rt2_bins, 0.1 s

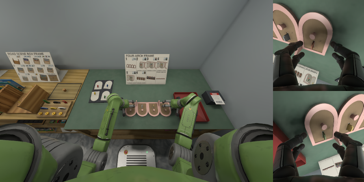R 455 -276 47, 32 23 -92, 12 95 28, 74, tips 19 -39 147, 18 51 147, -18 51 147, -18 -51 147. L 455 76 43, 32 -23 -92, -12 95 -28, 74, tips 19 39 147, 18 -50 147, -18 -50 147, -18 50 147. Base. Head 0 54. Camera 105 0 755, 58 0 -81, 0 -100 0

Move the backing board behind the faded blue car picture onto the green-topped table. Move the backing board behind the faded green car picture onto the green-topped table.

0 128 128 137 128 128 128 127 128 127 128 128 126 128 128 126 128 128 130 128 128 128 136 128 128 128 126 128 130 128 128 131 128 128 131 128 128 125 128 128 128 128 128 128
